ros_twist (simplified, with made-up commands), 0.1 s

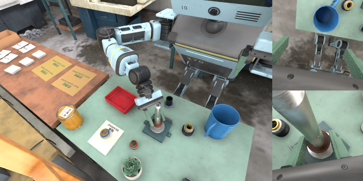R 547 -41 72, 34 63 -70, 88 -47 0, 44. L 385 199 306, 0 0 -100, 0 -100 0, 110. Base. Camera 823 114 625, -49 -45 -74, -59 80 -9

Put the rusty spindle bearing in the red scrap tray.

right_twist: {linear: {x: 0.008, y: -0.002, z: 0.005}, angular: {x: 0.20, y: 0.42, z: 0.00}}
right_gripper: {position: 0.035}
left_twist: {linear: {x: 0.000, y: 0.000, z: 0.000}, angular: {x: 0.00, y: 0.00, z: 0.00}}
left_gripper: {position: 0.110}
cmd_vel: {linear: {x: 0.000, y: 0.000}, angular: {z: 0.00}}
